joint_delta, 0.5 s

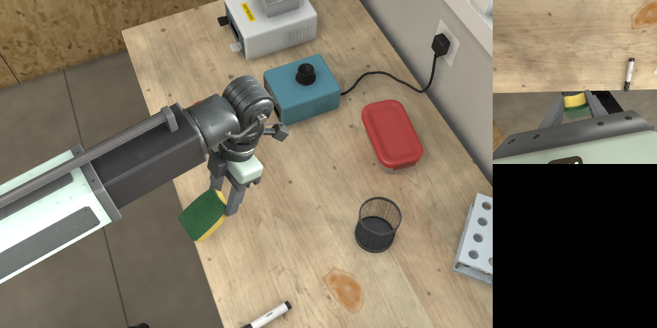R joints 79 137 -1 -108 -2, 162 -569 145, -7 29 -95, -97 -24 0, 47. Torso joints 789. Camera -337 -502 1077, 51 -12 -85, -35 -94 -7

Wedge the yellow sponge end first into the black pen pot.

R503493469575526499 T499
